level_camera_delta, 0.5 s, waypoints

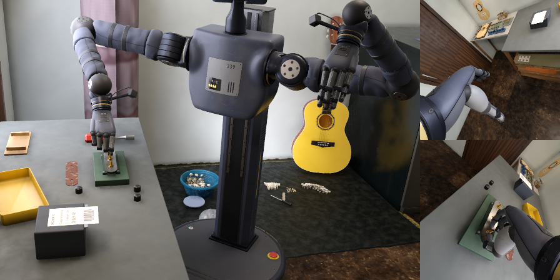R -279 702 1457, 0 100 1, 26 1 -97, 6, tips 18 32 107, 18 62 108, 6 44 74, -10 40 65, -21 38 58. L 325 394 1217, 0 100 0, 45 0 89, 96, tips 15 12 123, 21 -106 124, 4 -106 125, -13 -107 122, -28 -104 102. Camera 740, 2 40 92, 100 -6 0

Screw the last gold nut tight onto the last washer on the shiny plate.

R500501499500428500501t500500500i500499500m500500500r500500500l500500501 L501500500500500500500
